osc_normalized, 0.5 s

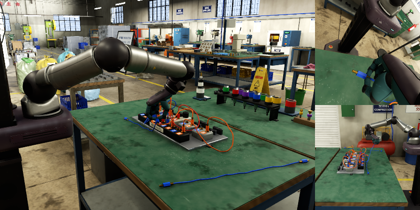R 459 -168 154, 2 3 -100, -86 52 0, 0, tips 17 38 106, 19 54 107, 6 45 63, -10 43 56, -22 42 51. Base. Camera -91 -1014 510, 53 80 -27, 84 -55 0

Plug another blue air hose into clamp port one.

[0.180, 0.273, 0.363, 0.281, -0.257, -0.407, 1.00, -0.001, 0.009, -0.004, 0.000, 0.000, 0.000, 0.000, 0.000, 0.000, 0.000, 0.000, 0.000, 0.000, 0.000, 0.000, 0.000, 0.000, 0.000]
